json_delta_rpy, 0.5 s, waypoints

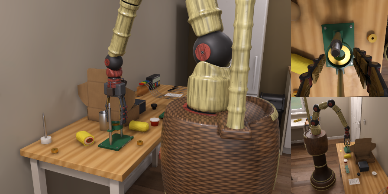R 458 -277 984, 0 1 -100, -97 25 0, 66. Base. Camera 83 917 1432, 18 -95 -26, -98 -19 -1

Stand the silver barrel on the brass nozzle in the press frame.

{"arm": {"position": {"x": 14.5, "y": -4.0, "z": 116.5}, "rotation": {"roll": -20.0, "pitch": 4.9, "yaw": -6.6}, "grip": 0.67}}
